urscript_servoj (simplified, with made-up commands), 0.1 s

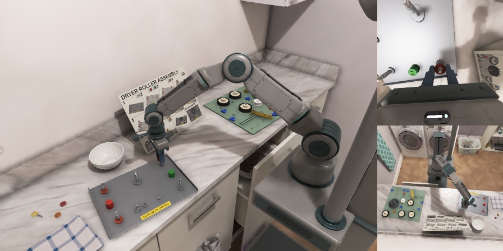R joints -17 51 27 81 -27 55 -24, 562 332 54, 0 -2 -100, 97 -26 1, 28. Torso joints 604. Base. Camera -138 802 821, 60 -55 -59, -70 -72 -4
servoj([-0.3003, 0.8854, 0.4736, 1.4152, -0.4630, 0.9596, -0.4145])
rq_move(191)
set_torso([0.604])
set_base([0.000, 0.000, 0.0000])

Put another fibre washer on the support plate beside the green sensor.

servoj([-0.3042, 0.9012, 0.4674, 1.4151, -0.4685, 0.9442, -0.4110])
rq_move(254)
set_base([0.000, 0.000, -0.0001])
